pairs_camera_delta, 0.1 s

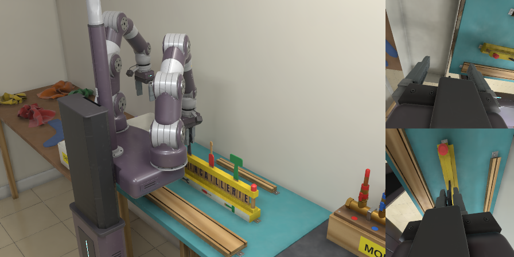R -16 52 1834, 2 91 42, 76 -29 58, 19. L -220 -155 2021, 3 91 42, 64 31 -70, 94. Base. Camera 1860, -2 -91 -42

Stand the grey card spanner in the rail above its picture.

R: position x=-1 y=-10 z=-5 rotation rx=-0.1 ry=+0.0 rz=+0.0 grip=+31 | L: position x=+0 y=+0 z=+0 | base forward=+0 left=+0 turn_left=+0.0
